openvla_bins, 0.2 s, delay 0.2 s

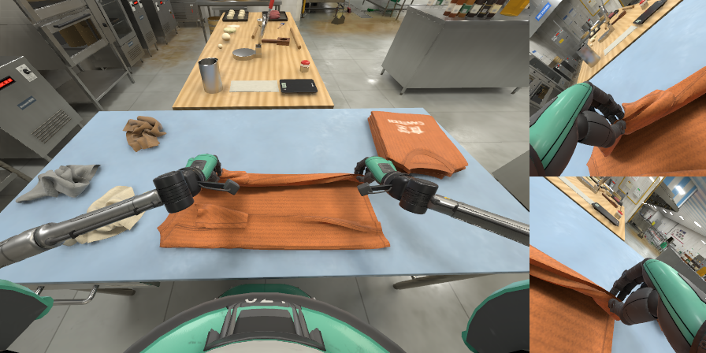R 325 -3 607, 0 28 96, 2 -96 28, 3, tips 16 41 123, 21 59 125, 4 59 125, -13 54 121, -28 55 109. L -150 4 549, 1 37 93, -2 93 -37, 0, tips 16 -44 122, 21 -58 125, 4 -58 124, -13 -54 122, -28 -56 109. Base. Head 0 48. Camera 1338, 0 -61 -79

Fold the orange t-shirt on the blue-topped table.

127 134 128 136 128 128 0 128 128 128 128 128 128 128 128 128 128 128 128 128 128 128 128 143 129 132 128 128 0 128 128 128 128 128 128 128 128 128 128 128 128 128 128 128 128 128 128 128 128
